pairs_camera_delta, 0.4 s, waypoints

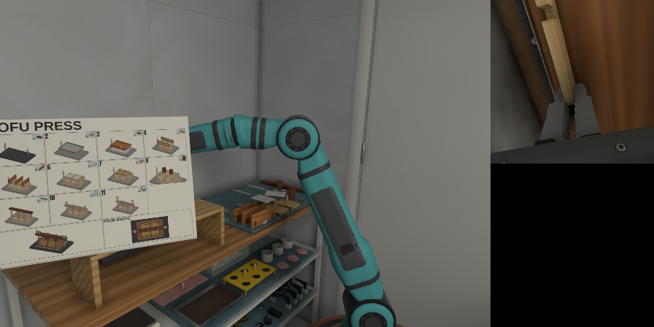R -411 176 1093, -11 94 31, 76 28 -59, 8. Base. Camera 489, 1 -98 -22

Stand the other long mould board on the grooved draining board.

position x=-4 y=+2 z=+4 rotation rx=-4.8 ry=+1.1 rz=-5.6 grip=-8 | base forward=+0 left=+0 turn_left=+0.1
